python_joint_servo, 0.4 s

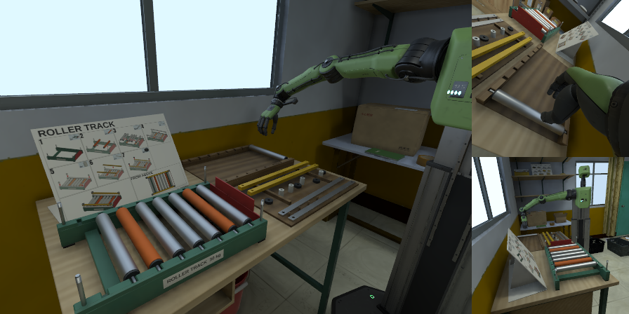R joints -55 88 35 66 73, 245 -711 143, 0 0 -100, 95 32 0, 42, tips 15 18 124, 21 76 126, 4 75 125, -13 76 121. Torso joints 744. Base. Camera 894 349 445, -38 -86 -34, -92 39 4
arm.servo_j([-0.956, 1.536, 0.613, 1.150, 1.272])
arm.gripper.move(0.042)
arm.move_thumb(0.015, 0.018, 0.124)
arm.move_index(0.021, 0.076, 0.126)
arm.move_middle(0.004, 0.075, 0.125)
arm.move_ring(-0.013, 0.076, 0.121)
torso.move(0.744)
base.move(0.000, 0.000, 0.000)

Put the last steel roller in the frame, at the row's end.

arm.servo_j([-0.958, 1.528, 0.633, 1.130, 1.264])
arm.move_ring(-0.013, 0.075, 0.121)
